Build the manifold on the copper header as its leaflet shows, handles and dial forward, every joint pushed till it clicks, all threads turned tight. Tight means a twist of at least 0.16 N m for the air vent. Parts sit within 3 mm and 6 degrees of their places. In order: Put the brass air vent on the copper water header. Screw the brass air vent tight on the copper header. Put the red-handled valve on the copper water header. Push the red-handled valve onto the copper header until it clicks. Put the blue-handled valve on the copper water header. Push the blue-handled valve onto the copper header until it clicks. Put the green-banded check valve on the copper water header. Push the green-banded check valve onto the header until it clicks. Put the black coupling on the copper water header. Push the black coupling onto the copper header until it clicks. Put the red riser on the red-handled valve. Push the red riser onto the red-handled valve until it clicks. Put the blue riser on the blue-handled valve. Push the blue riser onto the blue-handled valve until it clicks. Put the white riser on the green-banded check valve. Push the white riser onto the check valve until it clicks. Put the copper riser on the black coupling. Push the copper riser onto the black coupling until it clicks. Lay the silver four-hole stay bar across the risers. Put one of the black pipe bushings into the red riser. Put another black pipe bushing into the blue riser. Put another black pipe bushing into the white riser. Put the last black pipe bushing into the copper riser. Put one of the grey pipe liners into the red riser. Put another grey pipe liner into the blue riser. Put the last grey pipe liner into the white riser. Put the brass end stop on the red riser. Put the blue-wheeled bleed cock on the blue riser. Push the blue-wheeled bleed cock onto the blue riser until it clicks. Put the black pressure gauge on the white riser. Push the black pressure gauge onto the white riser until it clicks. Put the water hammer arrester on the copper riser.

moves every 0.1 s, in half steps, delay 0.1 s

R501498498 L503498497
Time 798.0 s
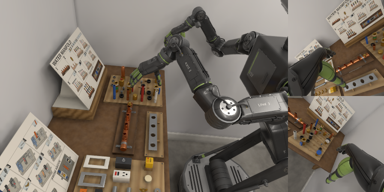C539 R562644556499600500400499500096t515488623i521606624m504606625r487607622l472604602e639649564 L515634437500600500600500499096t515512623i521394624m504394625r487393622l472396602e575613373

B504502502
B514508506
B526516511
B536522515
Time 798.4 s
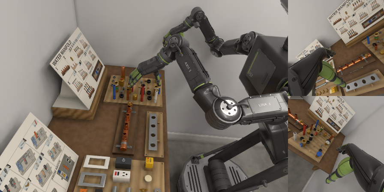C539 R559644553499600500400499499096t515488623i521606624m504606625r487607622l472604602e636649563 L513633434499600499600501500096t515512623i521394624m504394625r487393622l472396602e573613371

R491498490 B542526518
B544527519
B539524517
B530518513
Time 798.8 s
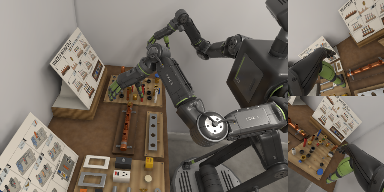C539 R532644534500600501400500494096t515488623i521606624m504606625r487607622l472604602e612649551 L493634413500600500600500506096t515512623i521394624m504394625r487393622l472396602e560613355

B518510508
R513496505 L514490507
hold
hold
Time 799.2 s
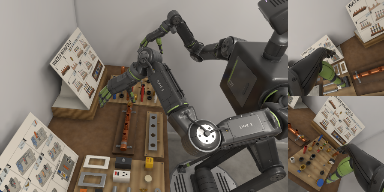C539 R524644528500600501400500492096t515488623i521606624m504606625r487607622l472604602e601649544 L488634406500600500600500508096t515512623i521394624m504394625r487393622l472396602e553613348

hold
hold
hold
hold
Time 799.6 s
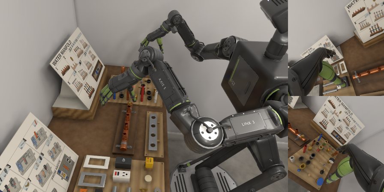C539 R525644529500600500400500492096t515488623i521606624m504606625r487607622l472604602e601649544 L489634407500600500600500508096t515512623i521394624m504394625r487393622l472396602e554613348

hold
hold
hold
hold
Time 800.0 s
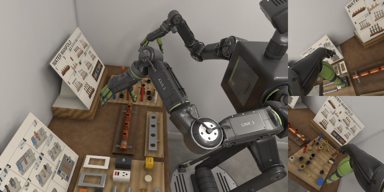C539 R525644529499600500400499492096t515488623i521606624m504606625r487607622l472604602e601649544 L489634407500600500600500508096t515512623i521394624m504394625r487393622l472396602e553613348

Ri498500500m500487500r500495501
Ri496500500m500461491r500472499l501485506
Ri495500500m501444468r501440477l505454502
Rm502456454r502443452l507438477
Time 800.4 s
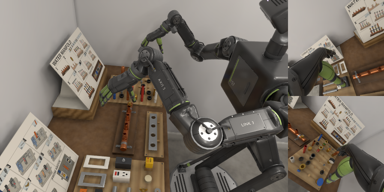C539 R525644529500600500400500492088t515488623i518605624m504576620r487585622l473594607e601649544 L489634407500600500600500508096t515512623i521394624m504394625r487393622l472396602e553613348

Ri498500500m502479461r505469449l506455454
Rm501495481r502494470l504484459
Rr500500493
Rr500500498l501500497
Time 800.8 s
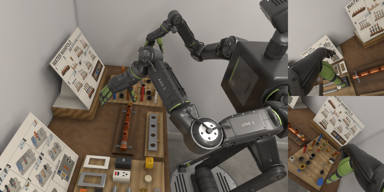C539 R525644529499600500400500492072t515488623i515605624m506544576r490540569l478538566e601649544 L489634407500600500600500508096t515512623i521394624m504394625r487393622l472396602e554613348

R502492498m500500499r500500498l501500498 L505498493
R500480498e504474518 L509498482
R491478498t500509502i500491502e503460526 L513496465
R471494496500502500500t500512502i500489502 L520494445
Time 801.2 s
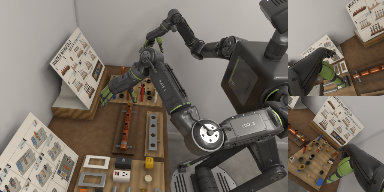C539 R525641529500600500400500492071t515488623i515605624m506544574r490540567l479539560e601646546 L489634405500600500600500508096t515512623i521394624m504394625r487393622l472396602e554613347

R450518494t500513501i500486501 L526494425
R434546495500504500500t500510500i500489500 L531494410
R429564494t500509499i500490499 L534492403
R427570494500504502500t500510500i500490500 L537492401
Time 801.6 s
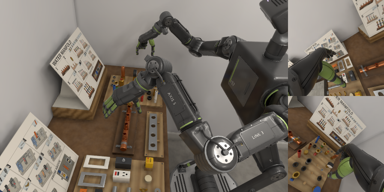C539 R513648529501600500400501494047t515504625i515588626m506544574r490540566l479539560e597643547 L495633388499600500600501508096t515512623i521394624m504394625r487393622l472396602e560615334

R425568495500504502500t500511500i500495500 L537492401e554498424
R425570495502504502500t500504500i500495500 L537492401
R427570494502504502500t500502500i500497500 L537492399
R427572492500504502500t500502500 L537494399
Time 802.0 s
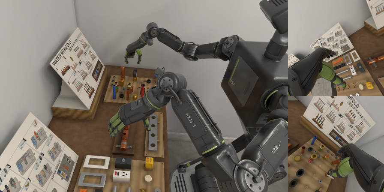C539 R496664528501600501400501497033t515514625i515579625m506544574r490540566l479539560e589647540 L503631366499600500600501508096t515512623i521394624m504394625r487393622l472396602e572616317

R433570493501504504500t500501500i500497500 L534492405
R452568495t501513498i501485498m500500498r500501498l500501498 L530492418
R471560498502502502500t500504499i500495499m500500499r500500499l500500499 L525494432
R487544498t499499500i499504500m500500501 L519496453
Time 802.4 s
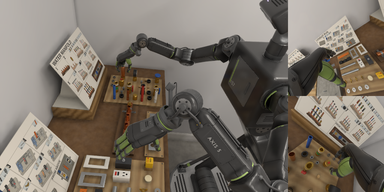C539 R484679527501600501400501499021t516521624i516569625m506543573r490540565l479539559e581651532 L509630347500600500600500508096t515512623i521394624m504394625r487393622l472396602e586616305

R496528499t499494501r500500501l500500501 L513496471
R502514500m500500501 L508496488
L504498497
hold
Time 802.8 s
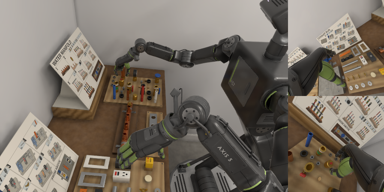C539 R482685527501600502400501500029t515517625i515577625m506543574r490540566l479539560e580653530 L512630341500600500600500508096t515512623i521394624m504394625r487393622l472396602e591616302

hold
L502498500
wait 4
R502496500 L504496499
hold
hold
R502496500
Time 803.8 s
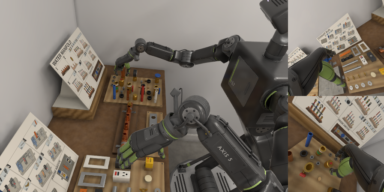C539 R482685527500600502400500500029t515516625i515577625m506543574r490540566l479539560e580653530 L512630341500600500600500508096t515512623i521394624m504394625r487393622l472396602e591615302

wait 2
R502508502498500500500
R503522504
R503538504
R502546502
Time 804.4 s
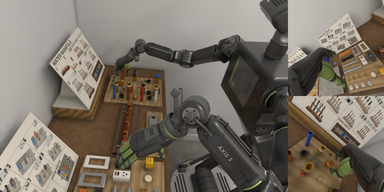C539 R482687528500600501400500500029t515516625i515577625m506543574r490540566l479539560e581654530 L512630341500600500600500508096t515512623i521394624m504394625r487393622l472396602e591615302

R502542500
R502532498
R502520500
R502506500500500502500
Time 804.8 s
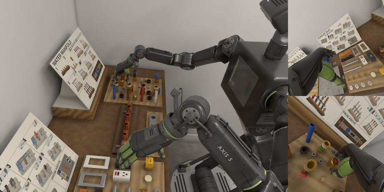C539 R482696528500600501400500500029t515516625i515577625m506543574r490540566l479539560e582657528 L512630341500600500600500508096t515512623i521394624m504394625r487393622l472396602e591615302

hold
Rt500505500i500497500
Rt500507500i500495500
hold
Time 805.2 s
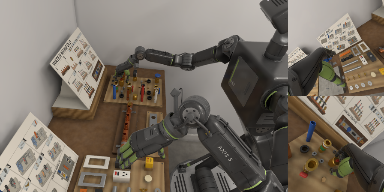C539 R482698528500600501400500500028t515517625i515576625m506543574r490540566l479539560e582657528 L512630341500600500600500508096t515512623i521394624m504394625r487393622l472396602e591615302

Rt500505500i500496500
Rt500505500i500496500
Rt500505500i500496500
Rt500505500i500496500
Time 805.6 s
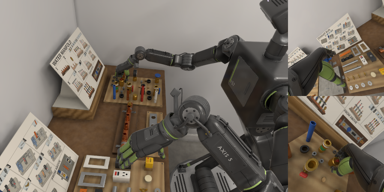C539 R482698528500600501400500500018t515525625i515571625m506543574r490540566l479539560e582657528 L512630341500600500600500508096t515512623i521394624m504394625r487393622l472396602e591615302

Rt500502500i500498500
Rt501507498i501493499m500500498r500500499l500500499
Rt501512496i502488497m500500497r500500497l501500497
Rt501514496i502486496m500500497
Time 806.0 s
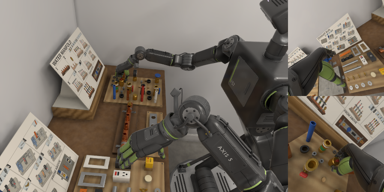C539 R482697528500600501400500500015t515527625i515570626m506543574r490540566l479539560e582657528 L512630341500600500600500508096t515512623i521394624m504394625r487393622l472396602e591615302

Rt501514496i502485496m500500497r500500497l501500497
Rm500500497r500500497
Rt501515496m500500497l500500498
Rm500500497r500500497l500500498
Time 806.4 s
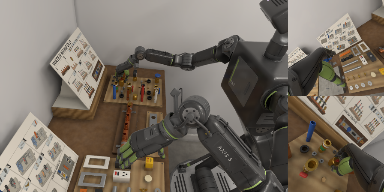C539 R482698528500600501400500500014t515528624i516569625m506543569r491540561l479539556e582657528 L512630341500600500600500508096t515512623i521394624m504394625r487393622l472396602e591615302

hold
R502488500m500500497r499500497l500501498
R502478500
R502472502m500500497r500501498l500501498
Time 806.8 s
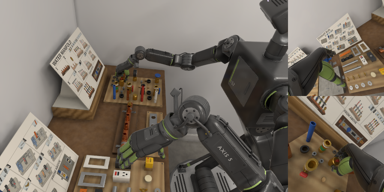C539 R482696528500600501400500500014t515528624i516569625m506544566r490540558l479540553e582657528 L512630341500600500600500508096t515512623i521394624m504394625r487393622l472396602e591615302

R502468502
R504456497
R503442493t502515496m500502499r499501499l500501499
R508428480
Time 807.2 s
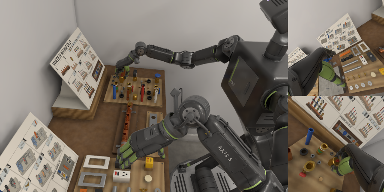C539 R482690528499600501400499500014t515528624i516569625m506544563r491541557l479541552e582655529 L512630341500600500600500508096t515512623i521394624m504394625r487393622l472396602e591615302

R513416465
R520426439r500502499
R526450417
R530472404
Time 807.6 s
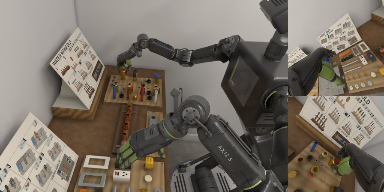C539 R486674518499600501400499500015t515528624i516569625m506545563r490543556l478542551e580652530 L512630341500600500600500508096t515512623i521394624m504394625r487393622l472396602e591615302

R531488400
R530498398
R532502398
R533502400
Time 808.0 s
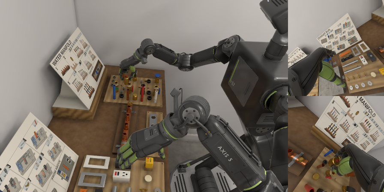C539 R492672495499600501400499500015t515528624i516569625m506545563r490543556l478542551e579657525 L512630341500600500600500508096t515512623i521394624m504394625r487393622l472396602e591615302

R531502400500502498500
R525512413
R521526434
R513534463
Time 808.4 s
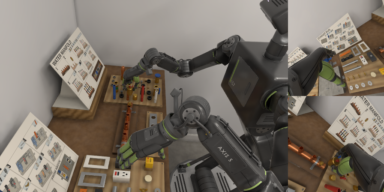C539 R497675475500600501400500501015t515528624i516569625m506545563r490543556l478542551e576662516 L512630341500600500600500508096t515512623i521394624m504394625r487393622l472396602e591615302

R507530486
R504518497498498500500
hold
hold
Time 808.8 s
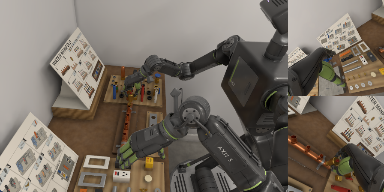C539 R499680472500600501400500500015t515528624i516569625m506545563r490543556l478542551e578665513 L512630341500600500600500508096t515512623i521394624m504394625r487393622l472396602e591615302

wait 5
R502498502
hold
R501498504
hold
hold
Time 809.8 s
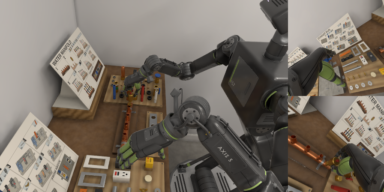C539 R498680472500600500400500500015t515528624i516569625m506545563r490543556l478542551e578665513 L512630341500600500600500508096t515512623i521394624m504394625r487393622l472396602e591615302

hold
R502498500
R500502498500500502500t503515496i501486496
R497506496503500504500
R498508498
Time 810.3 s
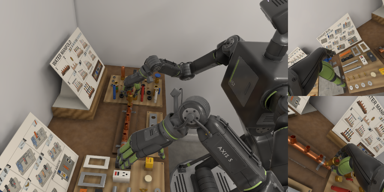C539 R498681472500600501400500500015t516527624i516569625m506545563r490543556l478542551e578665513 L512630341500600500600500508096t515512623i521394624m504394625r487393622l472396602e591615302

R500508500
R502508502
R502508502
R502506502t500515496
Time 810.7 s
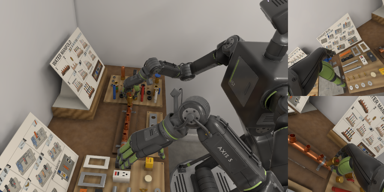C539 R498684471499600502400499500015t517527624i515569625m506545563r490543556l478542551e579666513 L512630341500600500600500508096t515512623i521394624m504394625r487393622l472396602e591615302

hold
hold
hold
hold
hold
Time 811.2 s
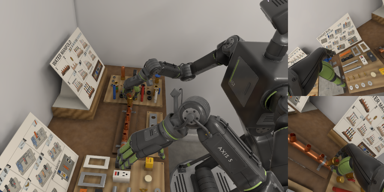C539 R498685471499600502400499500015t517527624i515569625m506545563r490543556l478542551e580666513 L512630341500600500600500508096t515512623i521394624m504394625r487393622l472396602e591615302

hold
R502498502t499515496
R500500502
R500502502
R503504504
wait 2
Rt500507498i501493498m500500501r500500501l500500501
